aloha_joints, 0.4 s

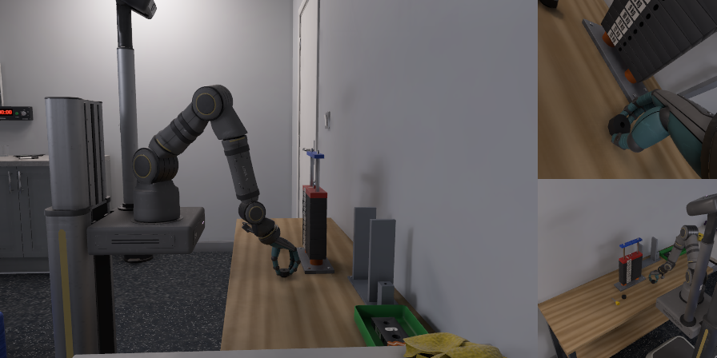R joints 29 42 13 128 -40 -23 -1, 432 -27 19, 0 -1 -100, 94 35 0, 24, tips 12 20 104, 20 58 106, 5 56 105. Torso joints 529. Base. Camera 351 -1188 438, 3 99 -13, 100 -3 0
[0.507, 0.729, 0.234, 2.242, -0.697, -0.402, -0.013, 0.30, 0.012, 0.020, 0.104, 0.020, 0.058, 0.106, 0.005, 0.056, 0.105, 0.529, 0.000, 0.000, 0.000]

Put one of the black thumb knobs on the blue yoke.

[0.597, 0.596, 0.335, 2.293, -0.791, -0.312, 0.096, 0.11, 0.015, 0.041, 0.098, 0.018, 0.045, 0.102, 0.005, 0.046, 0.101, 0.529, 0.000, 0.000, 0.000]
